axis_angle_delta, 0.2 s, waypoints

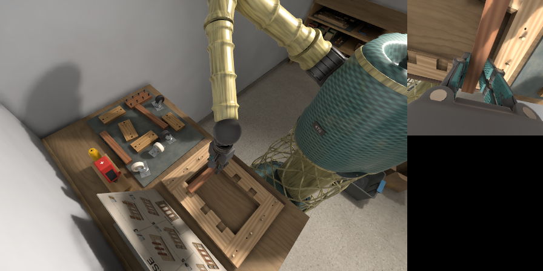R 600 -34 953, 0 0 -100, 42 -91 0, 29. Base. Camera 821 259 1652, -25 -52 -81, -94 33 8

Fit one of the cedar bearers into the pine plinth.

position: -0.1 0.1 -0.9; rotation: 0.93 -0.24 0.27 0.1; gripper: 0.0
base: 0.0 0.0 0.0
